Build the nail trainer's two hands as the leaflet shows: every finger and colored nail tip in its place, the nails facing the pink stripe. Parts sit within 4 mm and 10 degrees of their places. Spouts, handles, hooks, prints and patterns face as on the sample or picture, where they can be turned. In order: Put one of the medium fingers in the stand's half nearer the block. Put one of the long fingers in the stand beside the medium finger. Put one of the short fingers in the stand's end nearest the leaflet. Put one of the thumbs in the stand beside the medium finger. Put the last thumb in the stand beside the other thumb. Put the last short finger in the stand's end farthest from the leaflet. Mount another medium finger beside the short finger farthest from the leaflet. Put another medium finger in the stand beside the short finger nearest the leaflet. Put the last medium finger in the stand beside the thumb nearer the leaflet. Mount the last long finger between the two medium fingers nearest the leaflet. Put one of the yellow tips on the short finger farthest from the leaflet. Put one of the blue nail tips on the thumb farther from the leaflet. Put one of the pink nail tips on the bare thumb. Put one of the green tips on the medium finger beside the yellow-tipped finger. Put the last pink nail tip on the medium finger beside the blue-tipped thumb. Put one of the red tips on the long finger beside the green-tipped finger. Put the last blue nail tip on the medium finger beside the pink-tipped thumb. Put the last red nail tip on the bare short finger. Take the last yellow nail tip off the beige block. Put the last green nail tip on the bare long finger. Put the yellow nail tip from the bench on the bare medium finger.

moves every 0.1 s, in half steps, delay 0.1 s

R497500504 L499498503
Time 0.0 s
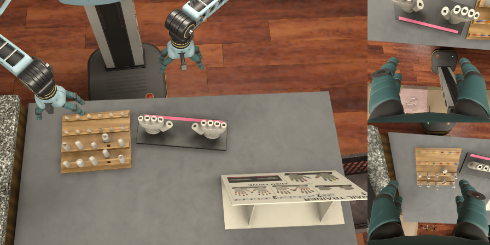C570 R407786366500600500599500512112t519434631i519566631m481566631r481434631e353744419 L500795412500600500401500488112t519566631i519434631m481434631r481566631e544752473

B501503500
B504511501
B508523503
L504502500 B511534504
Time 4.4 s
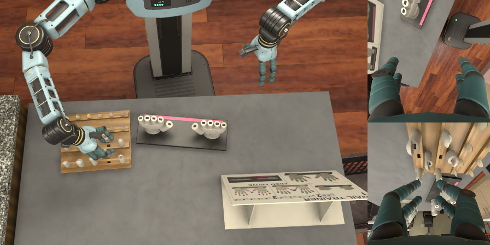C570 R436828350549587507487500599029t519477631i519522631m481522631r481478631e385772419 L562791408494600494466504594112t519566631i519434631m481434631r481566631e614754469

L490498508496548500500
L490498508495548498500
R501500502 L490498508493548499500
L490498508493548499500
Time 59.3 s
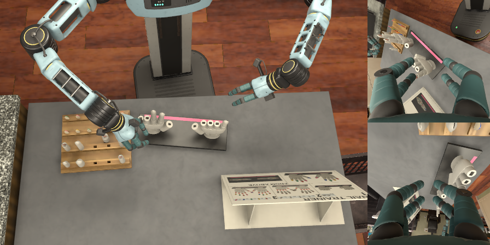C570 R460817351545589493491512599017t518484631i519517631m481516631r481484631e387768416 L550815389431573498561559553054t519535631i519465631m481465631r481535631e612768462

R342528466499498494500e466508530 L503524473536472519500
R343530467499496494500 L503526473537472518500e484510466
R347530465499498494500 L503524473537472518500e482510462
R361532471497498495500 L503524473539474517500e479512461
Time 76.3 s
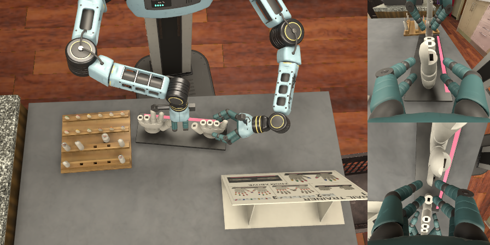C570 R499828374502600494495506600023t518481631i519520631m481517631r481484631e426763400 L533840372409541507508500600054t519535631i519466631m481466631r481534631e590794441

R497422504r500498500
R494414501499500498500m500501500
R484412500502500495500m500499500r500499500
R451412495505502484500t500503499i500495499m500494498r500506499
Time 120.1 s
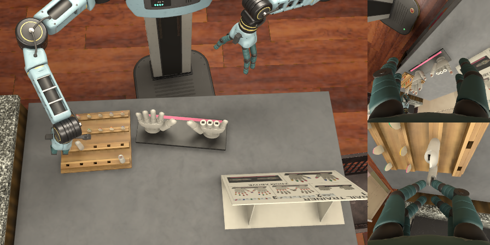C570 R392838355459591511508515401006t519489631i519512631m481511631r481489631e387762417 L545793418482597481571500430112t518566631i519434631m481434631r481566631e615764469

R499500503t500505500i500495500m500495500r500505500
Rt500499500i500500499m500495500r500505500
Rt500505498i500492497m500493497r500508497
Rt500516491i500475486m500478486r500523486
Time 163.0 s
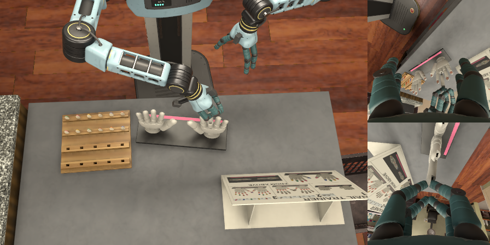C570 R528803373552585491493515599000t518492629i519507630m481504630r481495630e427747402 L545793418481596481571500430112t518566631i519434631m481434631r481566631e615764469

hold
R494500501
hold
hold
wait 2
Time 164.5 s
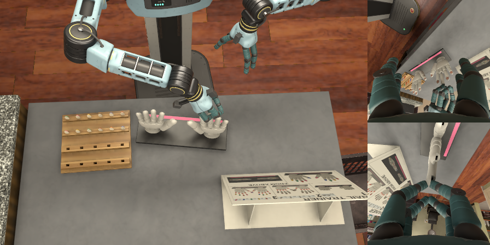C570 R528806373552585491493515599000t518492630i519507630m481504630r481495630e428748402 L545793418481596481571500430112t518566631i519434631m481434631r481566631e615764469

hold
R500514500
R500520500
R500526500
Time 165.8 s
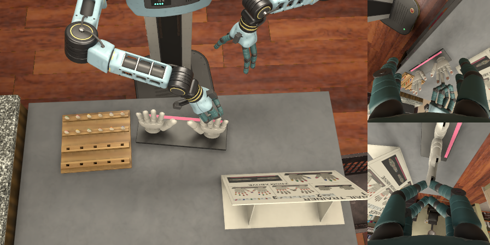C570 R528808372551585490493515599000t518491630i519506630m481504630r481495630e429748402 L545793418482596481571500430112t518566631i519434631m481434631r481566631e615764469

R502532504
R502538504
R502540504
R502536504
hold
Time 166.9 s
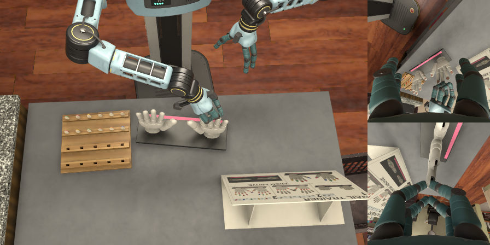C570 R529810373551585490493515599000t518490630i519506630m481505630r481495630e429749402 L545793419482596481571500430112t518566631i519434631m481434631r481566631e615764469

R497498499t500497500i500504500m500504500r500496500
R498496501t501494500i500507500m500508500r500491500
R496492502t501492500i500509500m500508500r500491500
R496474502t501496501i500510501m500507500
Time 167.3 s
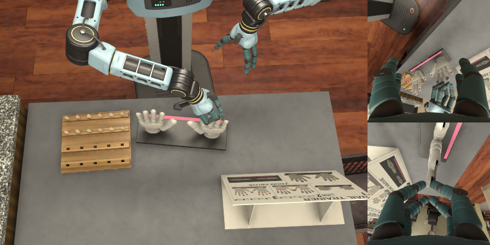C570 R529810372551585491493514599010t518485630i519511630m481511630r481489631e429749402 L545793418481597481571500430112t518566631i519434631m481434631r481566631e615764469

R489456501t500499501i500505501
R466440500i500501501m500502501
R434438500502500499500
R393446500504500495500
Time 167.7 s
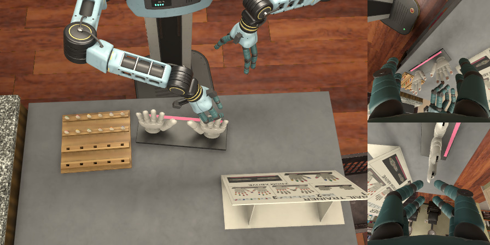C570 R526803372552585491494514599019t518483631i519518631m481516631r481484631e424746403 L545793418481596481571500430112t518566631i519434631m481434631r481566631e615764469

R358466498510500492500
R335486499513500491500t500504499i500494498m500494498r500505499
R325504498515498490500t500501500i500499500m500499500r500499500e352538554
R324518499515498490500t500505498i500493497m500492497r500507498
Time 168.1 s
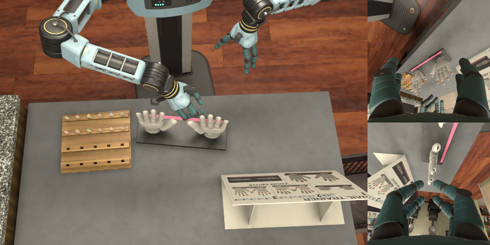C570 R505797372555583494494510599014t518484631i519515630m481514631r481485630e402749409 L545793418481596481571500430112t518566631i519434631m481434631r481566631e615764469

R326526499515498490500t500499500i500501500m500500501r500500501
R328534498515498490500t500500501i500501501m500502501
R328540498515498490500
R328546498515498490500r500498500
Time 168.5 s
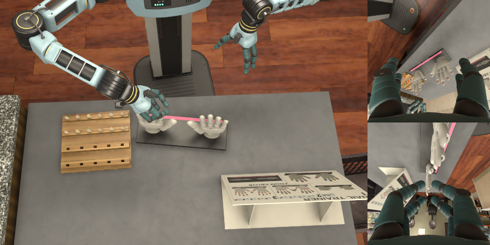C570 R477801372561580501494503600013t518485631i519514630m481513631r481486631e383757421 L545793418481596481571500430112t518566631i519434631m481434631r481566631e615764469

R331550499515500490500m500501500r500499500
R334556500517500489500
R335560499517500489500
R337566498515498490500
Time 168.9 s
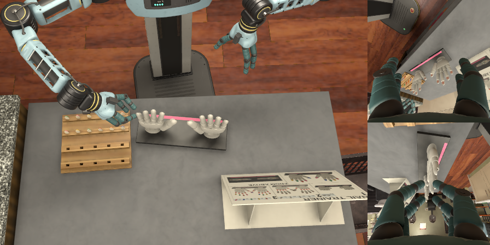C570 R451809371566575507494495600014t518485631i519515631m481515631r481485631e373764434 L545793418481596481571500430112t518566631i519434631m481434631r481566631e615764469

R339570497515498490500
R341578498515498490500
R349586498515498490500e503516494
R366592501512498493500e514518479
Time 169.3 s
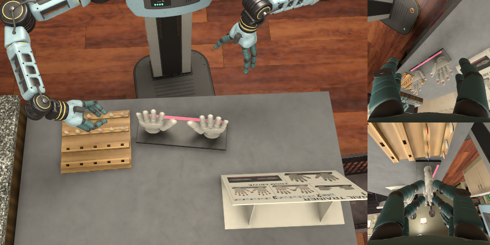C570 R425820371571569514493488599014t518485631i519515631m481515631r481485631e371767437 L545793418482596481571500430112t518566631i519434631m481434631r481566631e615764469

R386592501509500495500e519520469
R417582502
R446570502503500501500
R471552502
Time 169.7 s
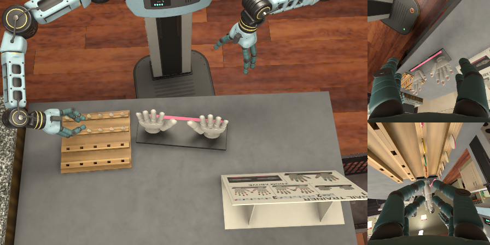C570 R408834371574565517492483598014t518485631i519515631m481515631r481485631e374770432 L545793418482597481571500430112t518566631i519434631m481434631r481566631e615764469

R488534502
R495518503
R499508503
hold
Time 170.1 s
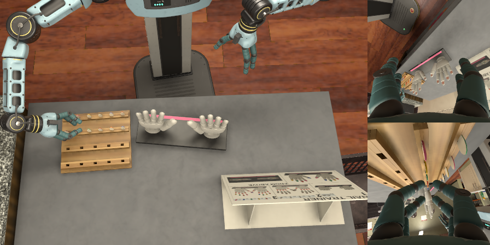C570 R405839371573566518492483598014t518485631i519515631m481515631r481485631e375772431 L545793418482597481571500430112t518566631i519434631m481434631r481566631e615764469

hold
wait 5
R504498503
hold
hold
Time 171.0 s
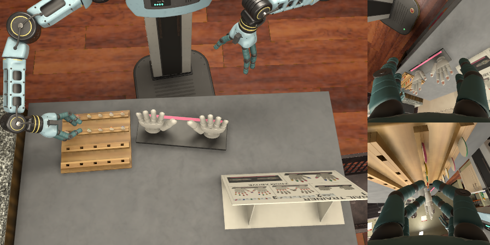C570 R405840371573566518492483598014t518485631i519515631m481515631r481485631e375772431 L545793418482597481571500430112t518566631i519434631m481434631r481566631e615764469

R504498503
hold
hold
hold
R499510503
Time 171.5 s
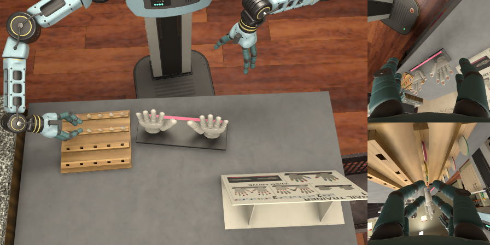C570 R405840371573566518492483598014t518485631i519515631m481515631r481485631e375772431 L545793418482597481571500430112t518566631i519434631m481434631r481566631e615764469

R499522503499502498500
R499530503
R501528502
R501518502
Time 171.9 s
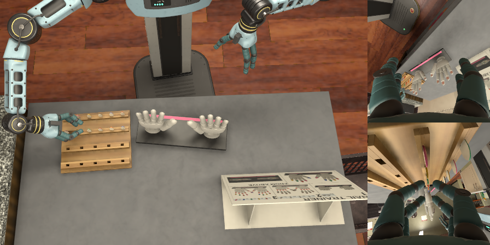C570 R405843371574566517492483598014t518485631i519515631m481515631r481485631e376774430 L545793418482597481571500430112t518566631i519434631m481434631r481566631e615764469

hold
hold
Rt500506500i500495500m500495500r500505500
hold
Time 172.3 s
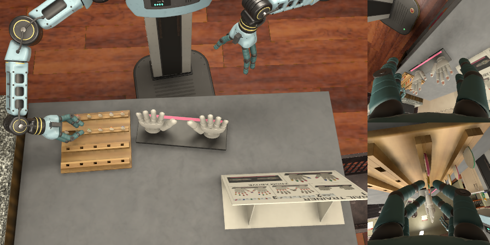C570 R405845371574566517492483598014t518485631i519515631m481515631r481485631e376774429 L545793418482597481571500430112t518566631i519434631m481434631r481566631e615764469

Rt500506500i500495500m500495500r500505500
Rt500506500i500495500m500495500r500505500
Rt500505500i500495500m500495500r500505500
R501494502i500495500m500495500r500505500
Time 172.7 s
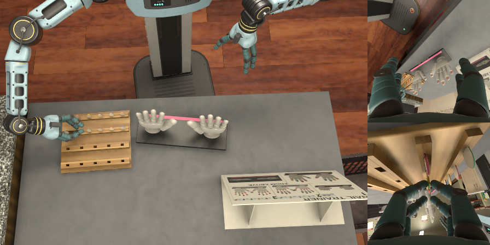C570 R405845371574566517492483598001t518493632i519510631m481509631r481491631e376774429 L545793418482597481571500430112t518566631i519434631m481434631r481566631e615764469

R501488502t500506497i500491496m500493497r500507497
R502476504t500517490i500475485m500477486r500522486
R502468504t500526482i500463471m500465472r500534473
R502464504t500528480i500461467m500463468r500537469
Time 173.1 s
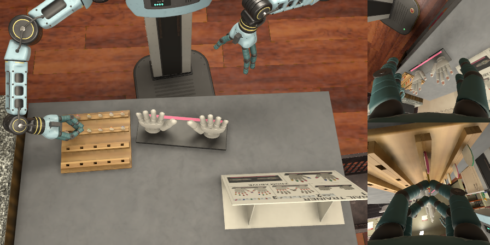C570 R405843371573566517493483598000t518495631i519508631m481505630r481495630e375773430 L545793418482597481571500430112t518566631i519434631m481434631r481566631e615764469

R499466503i500461467m500463469
R501476502t500526482
R501486502
hold
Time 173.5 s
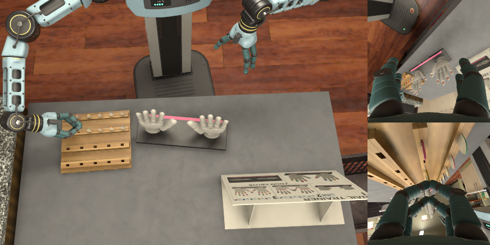C570 R405838371573566517492483598000t518496630i519507631m481505630r481495630e374771432 L545793418482597481571500430112t518566631i519434631m481434631r481566631e615764469

hold
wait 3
R514480504
R528460505502502499500
R559432511503506496500
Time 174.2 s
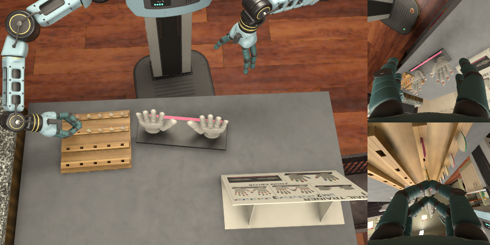C570 R406837371574566517492483598000t518496630i519507631m481505630r481495630e374771433 L545793418482597481571500430112t518566631i519434631m481434631r481566631e615764469

R586414515503510494500
R611404519502512492500
R625402520504514491500
R635404522505516488500
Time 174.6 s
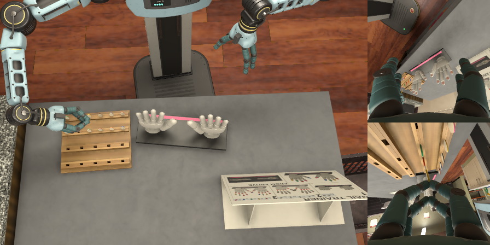C570 R419824373576564514497482598000t518496630i519507631m481505630r481495630e370767439 L545793418482597482571500430112t518566631i519434631m481434631r481566631e615764469

R641410523507516487500
R645418523507516487500
R645428523507514487500
R638448523505512488500
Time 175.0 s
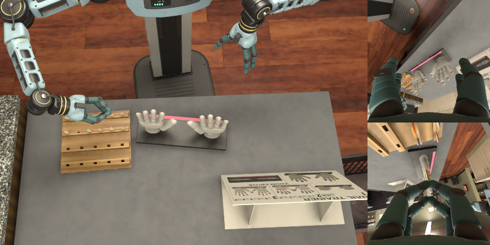C570 R442810376580559509505479598000t518496630i519507631m481505630r481495630e369766441 L545793418482597482571500430112t518566631i519434631m481434631r481566631e615764469

R621470521503510489500
R588500515
R558520509
R531528506501502497500
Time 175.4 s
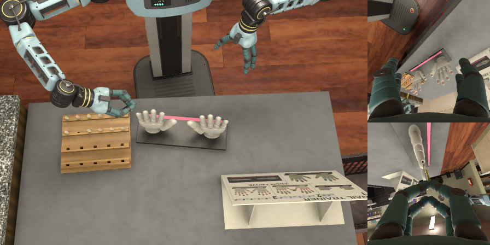C570 R460806378583555506508477597000t518496630i519507631m481505630r481495630e371766437 L545793418482597481571500430112t518566631i519434631m481434631r481566631e615764469

R513524502
hold
hold
hold
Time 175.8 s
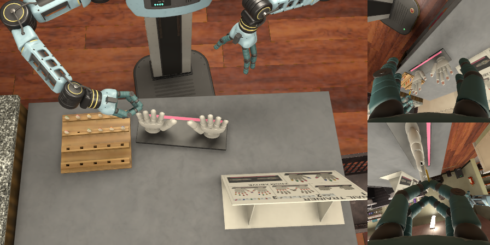C570 R463809378584554506509476597000t518496630i519507631m481505630r481495630e372767436 L545793418482597481571500430112t518566631i519434631m481434631r481566631e615764469

hold
Rt500526483i500460466
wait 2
R501502497502502499500
R502506492502504499500
R502508492
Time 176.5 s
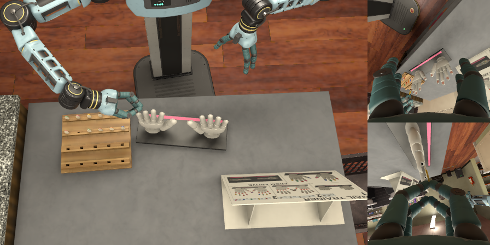C570 R463810377584554505510476596000t518496630i519507631m481505630r481495630e372767435 L545793418482597481571500430112t518566631i519434631m481434631r481566631e615764469

R503508496
R503506501
R502506504
R502508504
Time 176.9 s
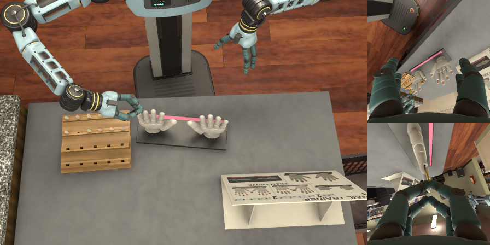C570 R463811377584554505511475596000t518496630i519507631m481505630r481495630e372767435 L545793418482597481571500430112t518566631i519434631m481434631r481566631e615764469

R499510503
R499514503500496496500
R496516502498492492500
R499518503498490492500
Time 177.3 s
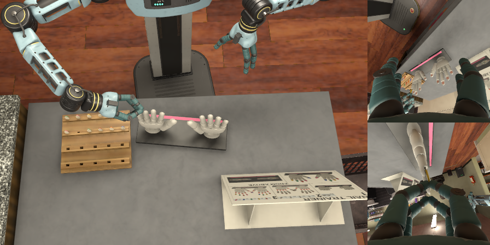C570 R463813377585552506509475597000t518496630i519507631m481505630r481495630e372768434 L545793418482596481571500430112t518566631i519434631m481434631r481566631e615764469

R503518501
R504516500
hold
hold
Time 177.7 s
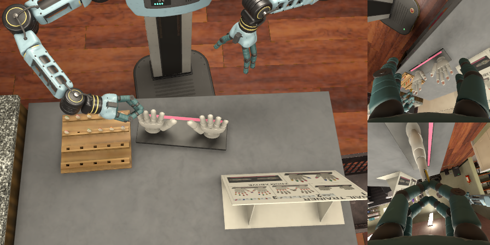C570 R463814377586550508505476597000t518496630i519507631m481505630r481495630e373769433 L545793418482597481571500430112t518566631i519434631m481434631r481566631e615764469

hold
Rt501525483i500460465
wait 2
R501504502t500513493i500476486m500479487r500521487
R501502502t499500500i500499500m500501500r500501500
Rt500498500i500502500m500502500r500498500
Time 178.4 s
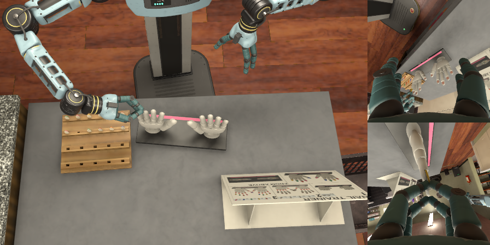C570 R463814377586550508505476597000t518495630i519509631m481506630r481495630e373769433 L545793418482597481571500430112t518566631i519434631m481434631r481566631e615764469

R502498504t500496500i500504500m500504500r500496500
R497482504t500495500i500503499
R493466504t500496500
R482462501499498503500t500497500m500502500r500498500
